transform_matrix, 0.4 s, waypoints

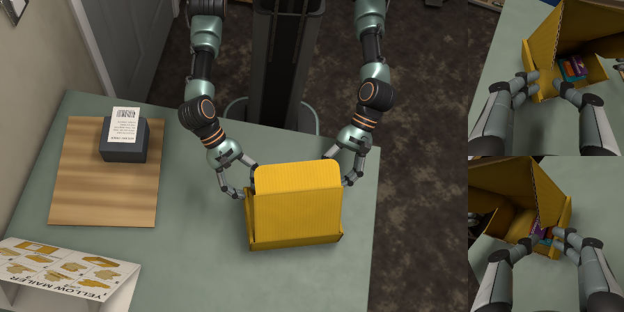R 493 -98 124, 52 55 -65, 51 -82 -28, 20, tips 0 -19 145, 12 18 147, -12 18 147. L 451 129 124, 69 -32 -65, -17 -94 29, 19, tips 0 19 146, 12 -18 147, -12 -17 147. Base. Camera 971 -113 1278, -44 -2 -90, -6 100 1
right matrix: 0.686 0.506 0.524 0.493 0.181 -0.815 0.551 -0.098 0.705 -0.283 -0.650 0.124; gripper: 0.020; thumb: 0.000 -0.019 0.145; index: 0.012 0.018 0.147; middle: -0.012 0.018 0.147
left matrix: 0.704 -0.170 0.690 0.451 0.089 -0.942 -0.323 0.129 0.705 0.289 -0.648 0.124; gripper: 0.019; thumb: 0.000 0.019 0.146; index: 0.012 -0.018 0.147; middle: -0.012 -0.017 0.147
base: 0.000 0.000 0.000

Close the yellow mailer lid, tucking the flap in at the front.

right matrix: 0.599 0.643 0.476 0.495 0.288 -0.728 0.622 -0.139 0.747 -0.235 -0.622 0.167; gripper: 0.035; thumb: 0.000 -0.028 0.145; index: 0.012 0.027 0.147; middle: -0.012 0.027 0.147
left matrix: 0.700 -0.328 0.634 0.441 -0.051 -0.909 -0.414 0.163 0.712 0.258 -0.653 0.137; gripper: 0.027; thumb: 0.000 0.024 0.146; index: 0.012 -0.023 0.147; middle: -0.012 -0.023 0.147
